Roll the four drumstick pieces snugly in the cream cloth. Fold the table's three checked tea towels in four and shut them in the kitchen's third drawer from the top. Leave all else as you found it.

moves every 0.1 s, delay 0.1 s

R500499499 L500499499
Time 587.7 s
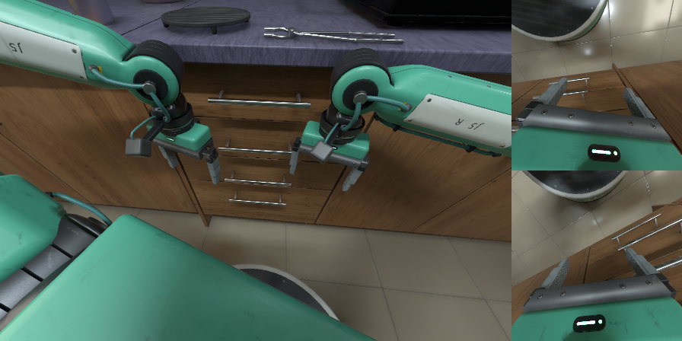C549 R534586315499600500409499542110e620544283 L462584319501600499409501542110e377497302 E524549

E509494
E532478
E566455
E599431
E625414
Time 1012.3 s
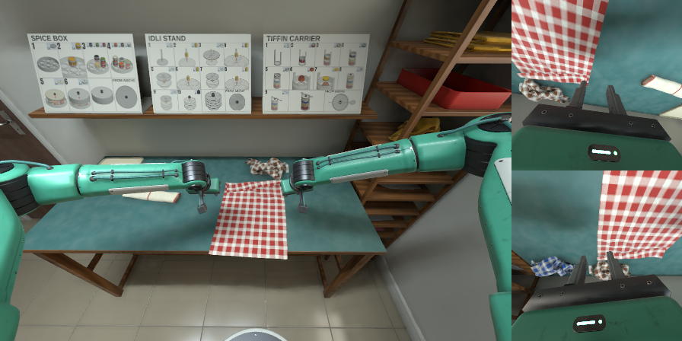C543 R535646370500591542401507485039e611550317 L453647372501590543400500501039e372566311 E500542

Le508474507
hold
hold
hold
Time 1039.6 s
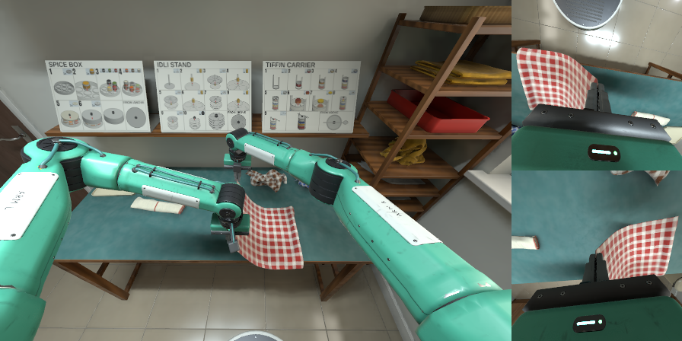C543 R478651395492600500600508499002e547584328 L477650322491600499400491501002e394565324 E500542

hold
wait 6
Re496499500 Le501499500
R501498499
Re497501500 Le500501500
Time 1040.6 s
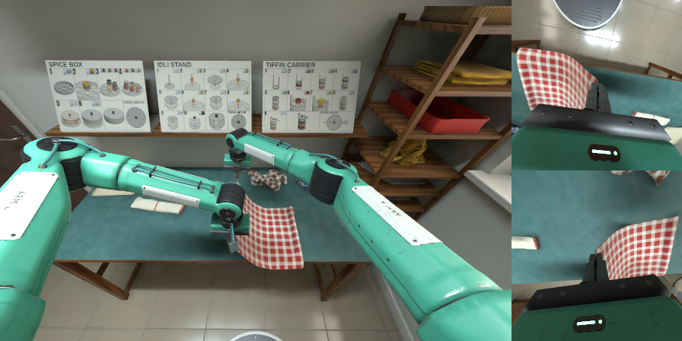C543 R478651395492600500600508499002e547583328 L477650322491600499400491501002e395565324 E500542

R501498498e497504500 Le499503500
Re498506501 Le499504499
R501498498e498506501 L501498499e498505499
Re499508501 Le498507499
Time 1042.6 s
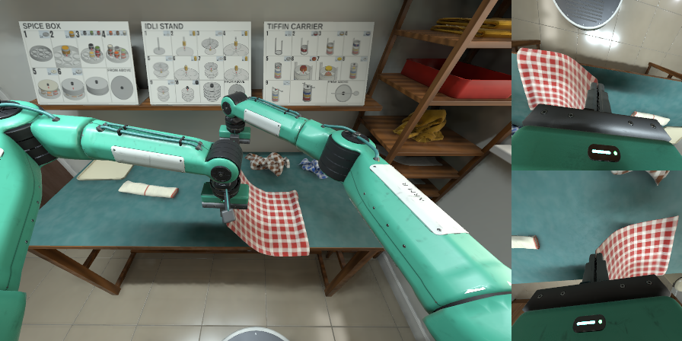C543 R478618395492600500600508499002e550567331 L477617322491600499400491501002e391545321 E500542

hold
hold
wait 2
R492501499500500504500 L492502500501500504500
R483503500500500508500 L483504501501500508500
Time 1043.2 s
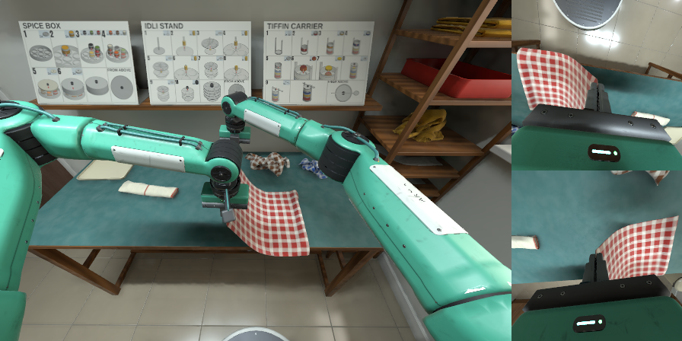C543 R478618395491600500600509499002e550567331 L477618322490600500400490501002e391545321 E500542

R478505501500500510500 L478504501500500510500
R478505502501500511500 L478504501500499510500
R479504502501500511500 L479504501500500510500
R480504501500500511500 L479504501501500511500
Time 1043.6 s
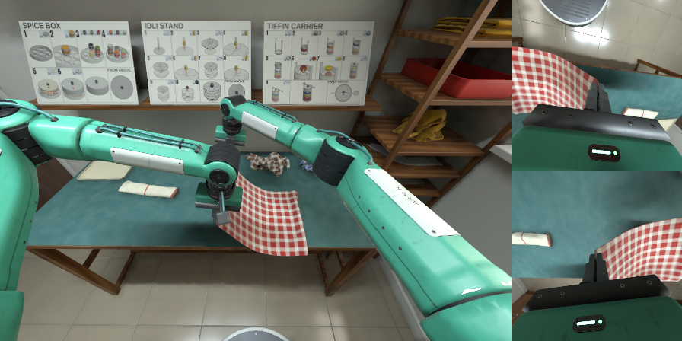C543 R468621397477597500597523499002e547571330 L468620324477597500403477501002e390545321 E500542

R479503501500501511500 L479504501501500511500
R481504500500501510500 L481504501500500510500
R488502500500500506500 L488502500
hold
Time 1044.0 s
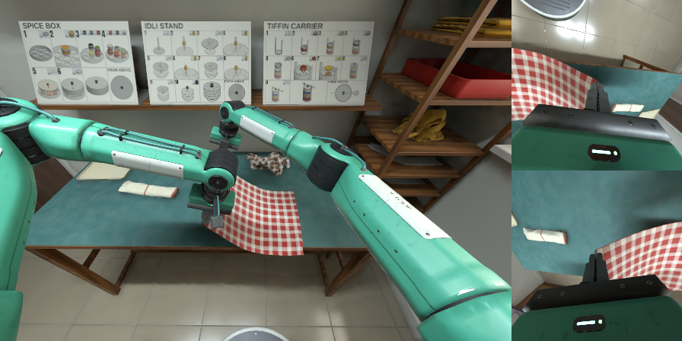C543 R460623397463593500593537498002e544575329 L459622325463593501407463501002e390544321 E500542

hold
hold
R502499498
hold
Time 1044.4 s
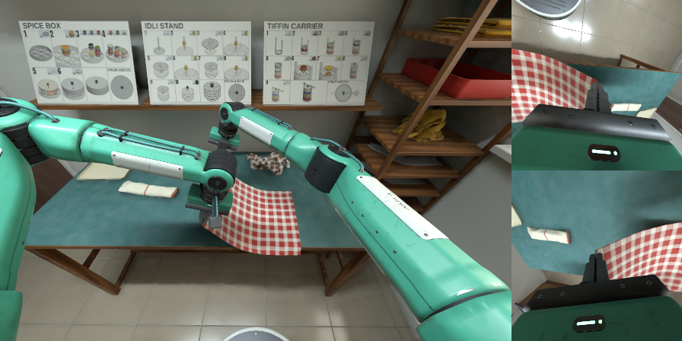C543 R459623398463593500593537499002e544575329 L459622324463593501407463501002e390544321 E500542

hold
L502499499
hold
hold
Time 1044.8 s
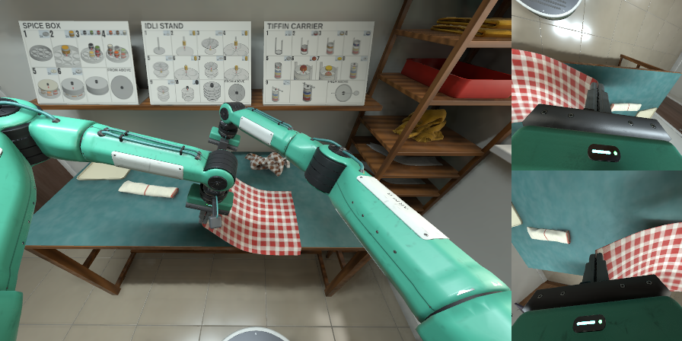C543 R459623398463593500593537499002e544575329 L459622324463593501407463501002e390544321 E500542

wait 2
R502494500501500501500 L502495501500500501500
R503489502501500502500 L503490503500500502500
R504486503500500502500 L504487503
R505487503500500502500 L504487503501500502500
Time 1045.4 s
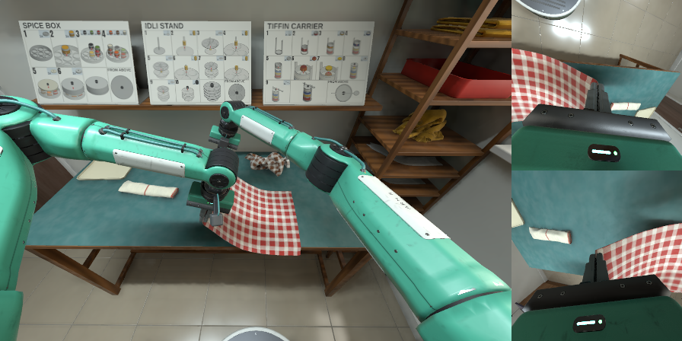C543 R460620398461592501592539499002e545574329 L460619326462592500408462501002e392542321 E500542

R504487502500500502500 L504487503501500502500
R504488502 L504488503500500502500
R503492501500500501500 L503492501
L501496500
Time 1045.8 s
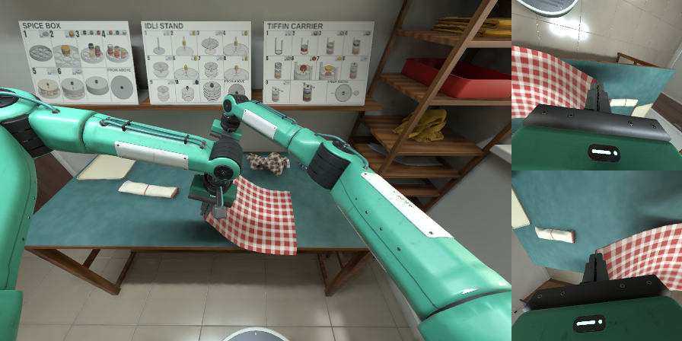C543 R461616400460592501592540499002e545572330 L461615327460592501408460501002e393540321 E500542

hold
hold
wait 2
R502499499
hold
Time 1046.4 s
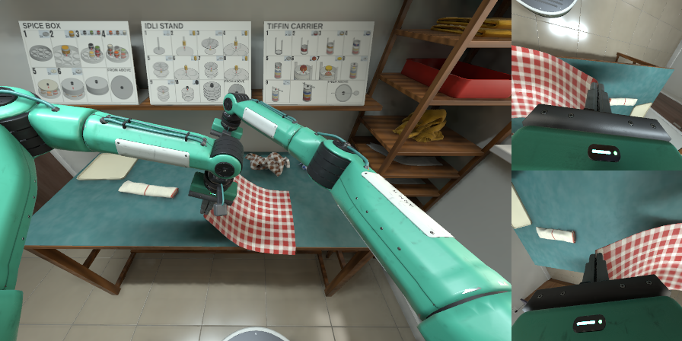C543 R461616400459591501591541499002e545572330 L461614327460591501409460501002e393540321 E500542

hold
hold
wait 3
R512507498500500498500e506500501 L510509499500500498500
R521516498500501496500 L519518499500501497500e512509508
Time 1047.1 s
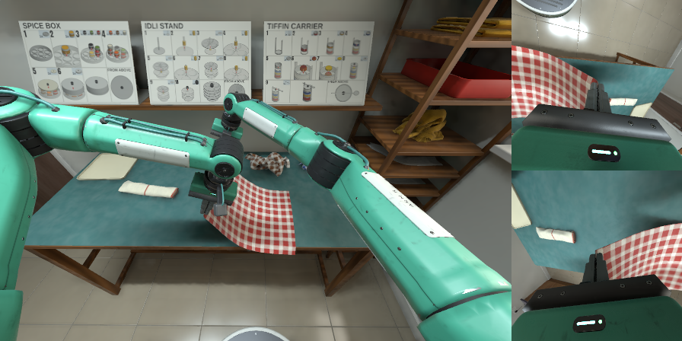C543 R463617400461592501592539499002e547572330 L462615327461592501408461501002e394541322 E500542

R527520499500501496500 L524521499500501496500
R526520498500501496500 L524520499501501495500
R525521498500501495500 L523521498500501495500
R524519498500501496500 L522521498500501496500
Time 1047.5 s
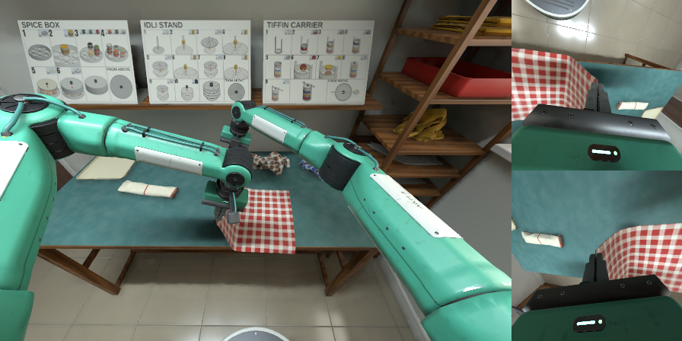C543 R473625400467594501594533497002e554575330 L471624327467594501406467502002e400546326 E500542

R527516498500500499500 L525517498
R530513498500500502500 L529513498500500501500
R531510498500500503500 L531511498500500503500
R531510498500500504500 L531511498501500504500
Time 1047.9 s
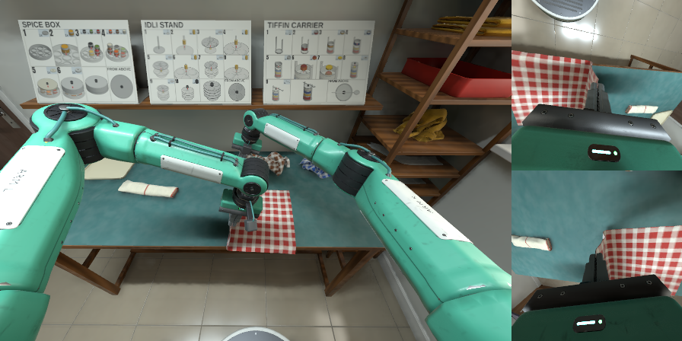C543 R484632400466594501594534497002e566581329 L483631327466594501406466503002e413551330 E500542

R530510498500500504500 L530511498501500504500e540507508
R529510497500500504500e527509495 L529511498500500504500
R529511497500500503500 L529511498500500503500
R529510498500500504500 L529512498500500503500
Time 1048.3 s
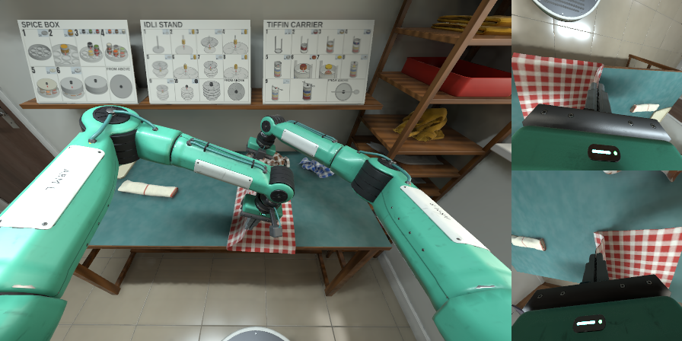C543 R497636399461592502592539497002e579585327 L495636326461592501408461502002e429554333 E500542

R526514498500499504500 L527515498500500504500
R524516499500500505500 L524516499500500505500
R523518498500500505500 L523518499501500505500
R524518498500500505500 L522518498501500505500
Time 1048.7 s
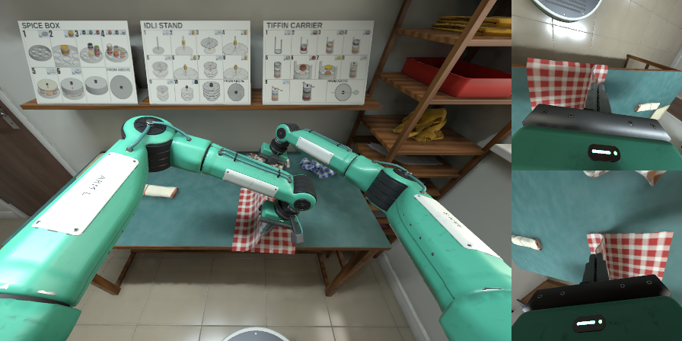C543 R508643399455589502589545497002e588591322 L506643326454589501411454502002e444560332 E500542

R523517498500500506500 L523518498500500505500
R523517498500500506500 L523517498500500505500
R523518498500500505500 L523518498501500505500
R521517498500500505500e511510492 L522517498501500505500
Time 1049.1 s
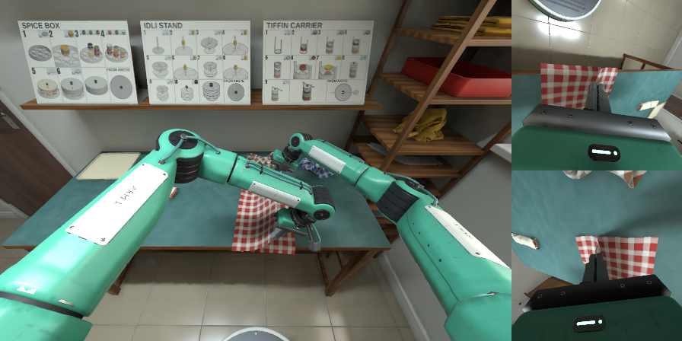C543 R518651398448585501585552497002e595598318 L516651325448585502415448502002e459567330 E500542

R518516498500500504500 L517517498500501504500
R514515498501500503500 L513516499500501503500e522512492
R511515499501500503500 L511515499501500502500e520512492
R511516498500500503500 L511515499501500502500e520513491
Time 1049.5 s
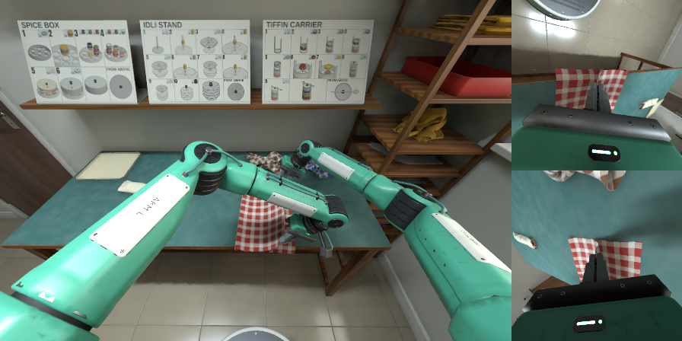C543 R524658398443582502582557498002e599601314 L522658325443582502418443502002e469572326 E500542

R511515499500500503500 L511516498500500503500e521514489
R511515498500500503500 L511516498500500503500
R511515499500500503500 L512516498500500503500
R511515499500500502500 L511514499500500502500e513527489
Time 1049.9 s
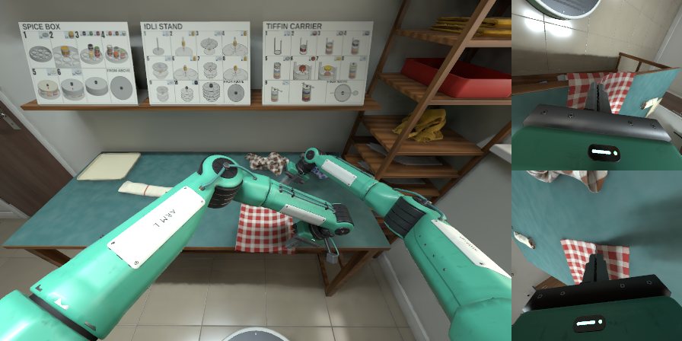C543 R530666397440580502580560497002e599605312 L528666324439580502420439502002e478580321 E500542

R506509499 L506509499e505523493
R502502499 Le501513497
hold
hold
